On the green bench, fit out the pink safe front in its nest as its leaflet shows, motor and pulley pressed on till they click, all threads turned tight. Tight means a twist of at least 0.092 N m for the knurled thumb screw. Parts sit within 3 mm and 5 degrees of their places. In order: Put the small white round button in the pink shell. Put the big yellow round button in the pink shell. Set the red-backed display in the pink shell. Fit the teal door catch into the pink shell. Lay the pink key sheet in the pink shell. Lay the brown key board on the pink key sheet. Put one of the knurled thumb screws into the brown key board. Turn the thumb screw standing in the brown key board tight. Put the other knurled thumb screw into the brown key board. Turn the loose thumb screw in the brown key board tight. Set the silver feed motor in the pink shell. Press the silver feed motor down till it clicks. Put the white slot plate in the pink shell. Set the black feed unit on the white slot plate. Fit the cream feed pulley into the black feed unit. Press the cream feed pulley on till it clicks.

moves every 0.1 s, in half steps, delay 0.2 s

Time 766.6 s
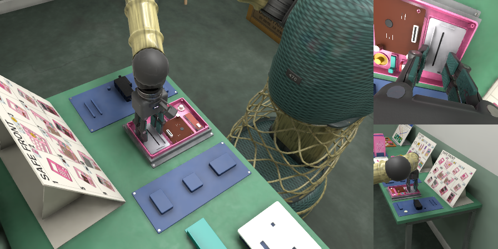C551 R489692398498600499419498441038e475604515

R500494500500500500500e499502502
R500494500500500500500e498506499
R502498501503500499500
R503504499
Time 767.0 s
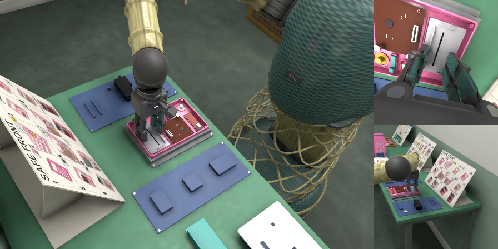C551 R489691398499600500419499441038e475605515

R503506499
R500506500
R500504500
hold
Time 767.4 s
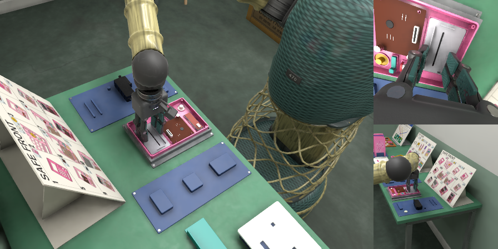C551 R489692398499600501419500441038e475605514

hold
R500502500500500500510
R500502500500500500505
hold
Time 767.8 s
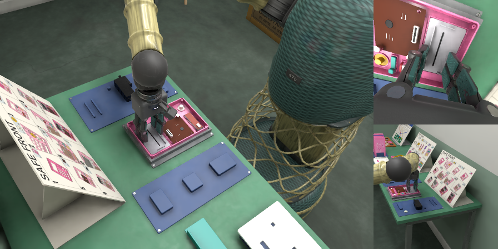C551 R489693398500600500419500441044e475605514

hold
R503492499
R500478500
R499466504500512500500
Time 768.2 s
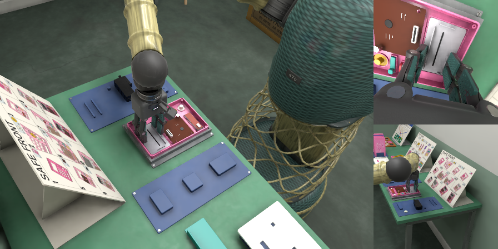C551 R489692398499600500419500441043e475605514

R496460513500532500500
R490464522500554500504e510478527
R485478531500576500500e510482533
R481492536500590500500e511480535
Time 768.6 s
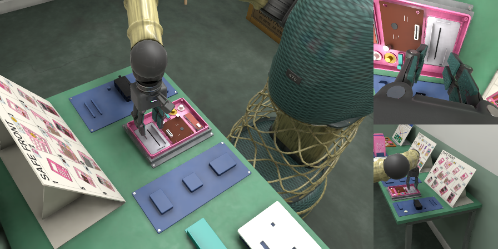C551 R488685401499600500408499461044e477600518

R483496537501594498500e511480535
R483496537501594498500e512480534
R483498539500594500500e514478534
R481496538500594500500e516478535
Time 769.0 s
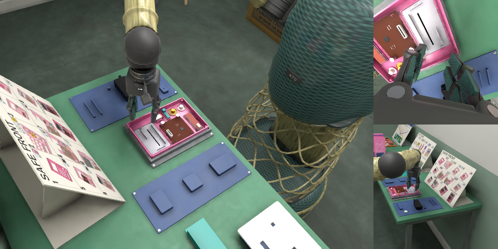C551 R484683409500600500404500529047e479596526

R481496538500594500500e516480533
R481496536502592501500e516478533
R483496537500592500500e518478529
R483496537500594500500e518478529
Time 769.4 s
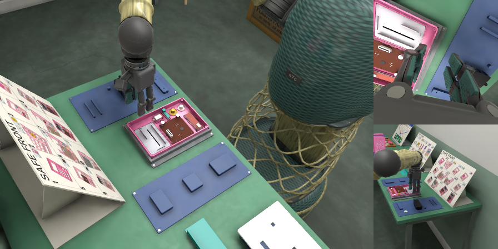C551 R479683417500600500446500584047e482592533

R483498539502594501500e518478527
R481498536502594501500e519476525
R481496536500594500500e521476524
R483496537500594500500e521476524
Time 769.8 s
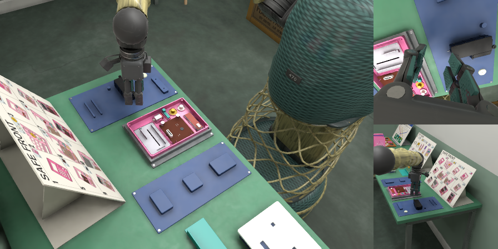C551 R475682425500600500514500599047e486587540

R483500537501592498500e522476522
R485508531501580498500e516480514
R488518523502558501500e508490507
R494520513502534501500
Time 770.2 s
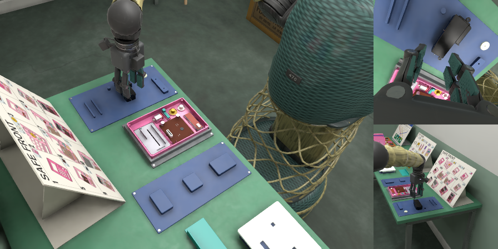C551 R471683433500600499572500569047e490582545

R499512504
R500502500500502500500
hold
hold
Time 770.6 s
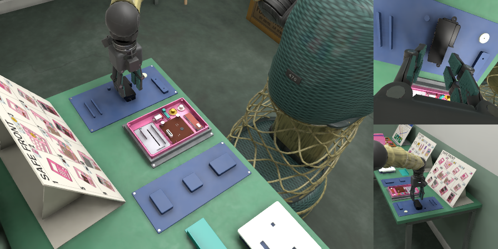C551 R470686435500600500582500557047e491582545

R500516500502500501497
R499534502
R500536500
R500526500
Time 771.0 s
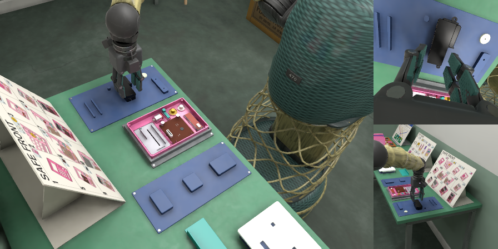C551 R470689435500600501582500557044e490582543

R502514501e494508500
hold
hold
R500498500499500502492
